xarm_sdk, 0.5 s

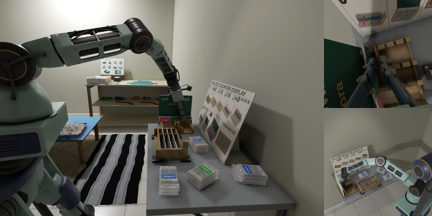R 688 299 72, 34 -2 -94, -25 -97 -7, 13. Base. Camera 260 -550 400, 31 91 -28, 95 -31 3
arm.set_servo_cartesian([687.7, 298.7, 71.9, -175.9, -19.8, -15.7])
arm.set_gripper_position(80)
base.move(0.0, 0.0, 0.0)

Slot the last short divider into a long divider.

arm.set_servo_cartesian([687.6, 299.3, 65.5, -175.6, -20.0, -15.8])
arm.set_gripper_position(0)
